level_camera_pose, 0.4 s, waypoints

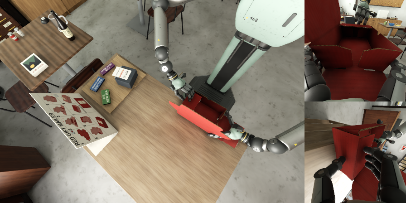R 165 821 341, 55 58 -60, 60 -77 -21, 50, tips 0 -35 145, 23 29 146, 0 33 146, -23 33 146. L 336 859 196, -79 18 59, 60 0 80, 126, tips 0 94 132, 23 -98 132, 0 -91 136, -23 -88 137. Base. Camera 894, -6 93 36, 100 6 0
R541705335555558440560423479050t500500500i500500500m500500500r500500500 L584715299421518559560500580126t500500500i500500500m500500500r500500500 B500500500

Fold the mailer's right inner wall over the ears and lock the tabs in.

R541706336554559440560423479050i500497500 L584715299422518559560500580126t500497502i500504502m500506503r500502501 B501501500
